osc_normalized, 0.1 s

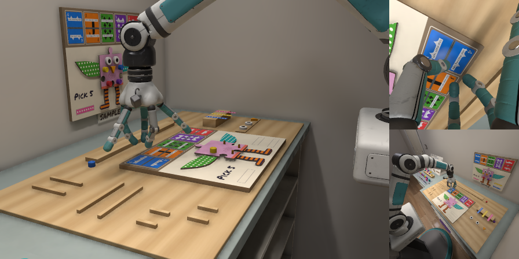R 651 140 72, -1 0 -100, 89 -46 0, 30, tips 0 -23 147, 111 -36 131, 13 18 147, -14 19 146, -112 -37 130. Base. Camera 174 867 336, 40 -88 -27, -91 -42 0

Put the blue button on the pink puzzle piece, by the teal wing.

[0.132, 0.081, 0.003, -0.002, 0.002, 0.248, 0.62, 0.000, 0.000, 0.000, 0.000, 0.000, 0.000, 0.000, 0.000, 0.000, 0.000, 0.000, 0.000, 0.000, 0.000, 0.000, 0.000, 0.000, 0.000]
